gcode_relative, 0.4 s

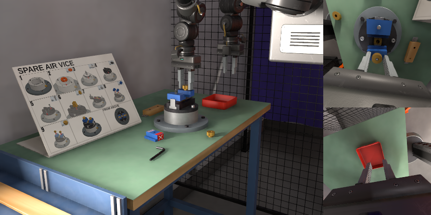R 438 -342 161, 0 0 -100, -99 12 0, 32. L 498 -39 143, 0 0 -100, 98 -22 0, 36. Base. Camera -113 1111 427, 51 -81 -27, -85 -53 -2

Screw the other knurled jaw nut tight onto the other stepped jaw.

T2 G91 G1 X-4.8 Y3.1 Z22.8 A0.0 B0.0 C5.2 S41.3
